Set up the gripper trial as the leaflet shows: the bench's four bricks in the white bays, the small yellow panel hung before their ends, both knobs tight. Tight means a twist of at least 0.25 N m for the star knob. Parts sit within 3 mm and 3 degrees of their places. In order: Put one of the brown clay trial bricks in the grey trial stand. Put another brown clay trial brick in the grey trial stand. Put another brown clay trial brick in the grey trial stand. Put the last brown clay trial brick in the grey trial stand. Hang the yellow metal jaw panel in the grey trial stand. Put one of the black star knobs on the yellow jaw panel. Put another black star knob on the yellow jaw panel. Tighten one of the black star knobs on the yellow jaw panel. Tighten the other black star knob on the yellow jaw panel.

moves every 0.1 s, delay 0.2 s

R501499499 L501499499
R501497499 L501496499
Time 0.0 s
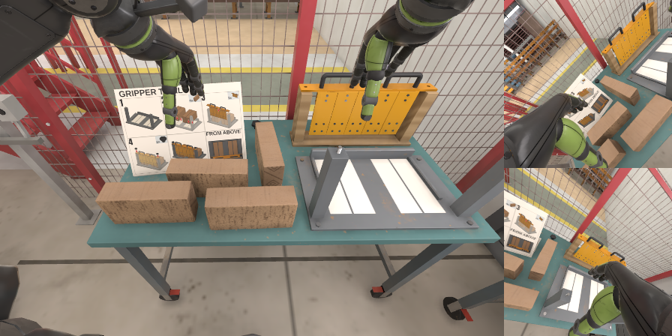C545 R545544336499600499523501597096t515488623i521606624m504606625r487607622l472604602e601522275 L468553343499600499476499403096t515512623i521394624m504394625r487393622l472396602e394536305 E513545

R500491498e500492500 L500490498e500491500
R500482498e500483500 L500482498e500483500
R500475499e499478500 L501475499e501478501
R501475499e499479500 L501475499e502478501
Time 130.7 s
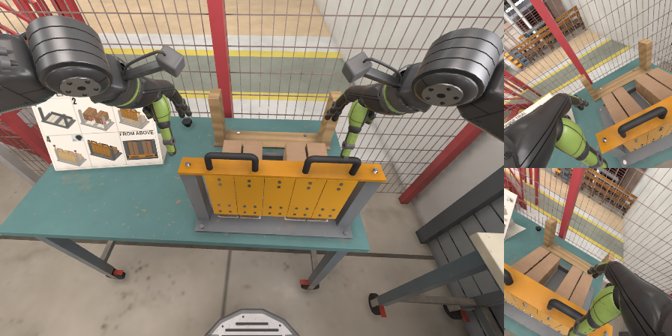C550 R544577338481598500502500600096t515488623i524606624m506606625r490540566l478539560e619556278 L461576339515599499497500400096t515512623i524394624m507394626r490460566l479461560e383536284 E500550

B532543543
B535547547
B537551550
B540554553
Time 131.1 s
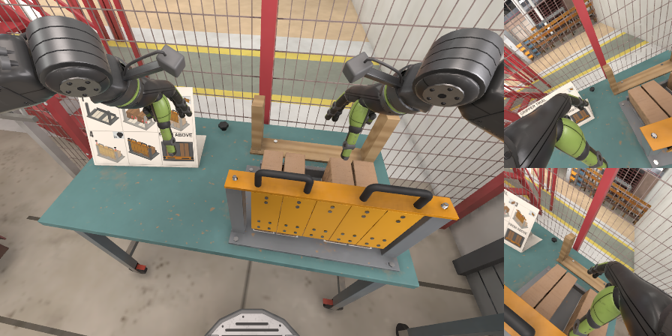C550 R544577338481598500502500600096t515488623i524606624m506606625r490540566l478539560e620556276 L461576338516599499497500400096t515512623i524394624m507394626r490460566l479461560e384536284 E500550

B540555554
B541557556
B542558557
B541557556
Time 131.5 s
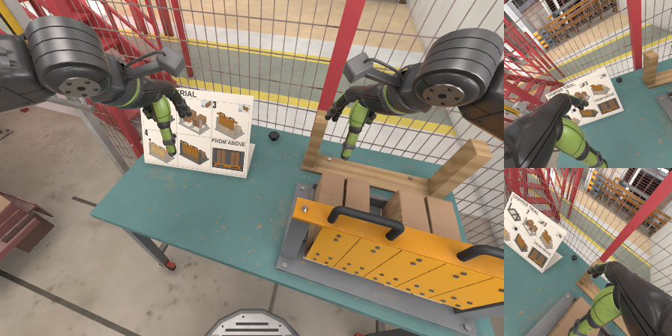C550 R544577337481598500502500600096t515488623i524606624m506606625r490540566l478539560e621556274 L461576338516599499497500400096t515512623i524394624m507394626r490460566l479461560e385536283 E500550

B541557556
B540555554
B540554553
B538551550
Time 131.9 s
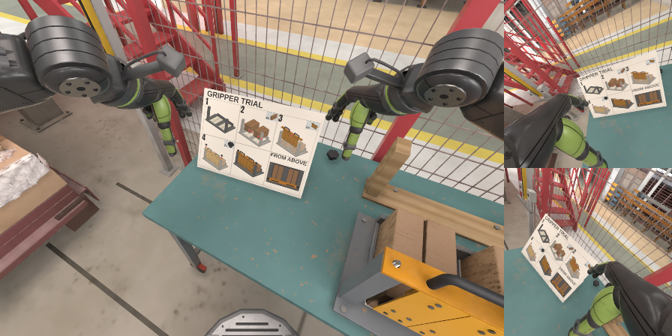C550 R544577337481598500502500600096t515488623i524606624m506606625r490540566l478539560e622556274 L461576338516599499497500400096t515512623i524394624m507394626r490460566l479461560e386536283 E500550

B535548547
B533545544
B529539539
B526534534
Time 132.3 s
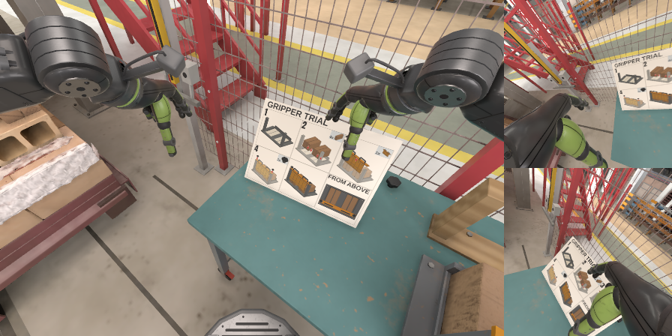C550 R544577337481598500502500600096t515488623i524606624m506606625r490540566l478539560e621556275 L461576338516599499497500400096t515512623i524394624m507394626r490460566l479461560e385536283 E500550

B523530530
B519525524
B514518518
B509512513
